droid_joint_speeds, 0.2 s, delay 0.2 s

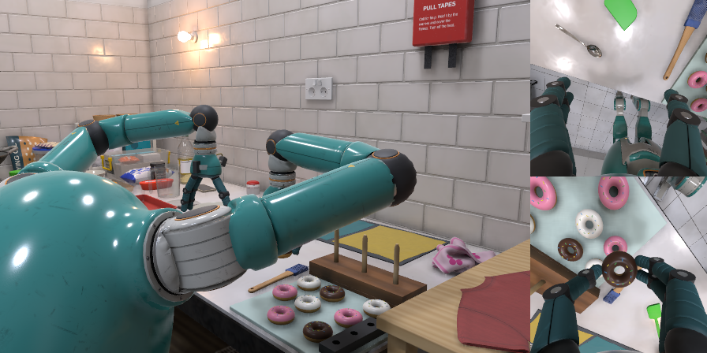R joints 124 63 -73 108 104 -93 -46, 482 -112 889, -1 1 -100, -50 87 2, 44, tips 0 -31 145, 12 30 146, -12 31 147. L joints 131 64 -76 100 -72 97 -24, 509 134 941, 0 0 -100, 0 -100 0, 126, tips 0 75 145, 12 -74 147, -12 -74 147. Torso joints 326. Base. Camera -360 -654 1246, 81 56 -19, 57 -82 -2

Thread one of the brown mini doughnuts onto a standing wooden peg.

[0.07, -0.17, 0.03, -0.78, -0.08, -0.20, -0.57, 0.77, 0.000, 0.000, 0.000, 0.000, 0.000, 0.000, 0.000, 0.000, 0.000, 0.00, 0.00, 0.00, 0.00, 0.00, 0.00, 0.00, 0.00, 0.000, 0.000, 0.000, 0.000, 0.000, 0.000, 0.000, 0.000, 0.000, 0.000, 0.000, 0.000, 0.00]
